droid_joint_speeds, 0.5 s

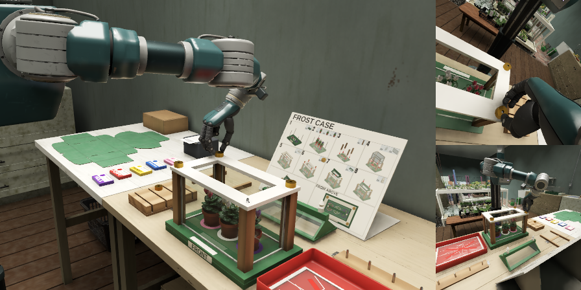R joints 84 17 -100 58 -58 98 56, 535 -41 218, 0 0 -100, -96 27 0, 18, tips 14 34 122, 23 66 125, 6 66 124, -10 40 63, -22 41 55. Torso joints 861. Base. Camera -139 -849 565, 61 73 -30, 77 -64 1

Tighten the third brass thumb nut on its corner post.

[0.01, 0.00, 0.00, 0.01, 0.00, -0.01, 0.01, 0.60, 0.000, -0.002, 0.000, -0.001, 0.001, 0.001, -0.001, 0.000, 0.002, 0.000, 0.000, 0.000, 0.001, -0.001, 0.005, 0.000, 0.000, 0.000, -0.002]
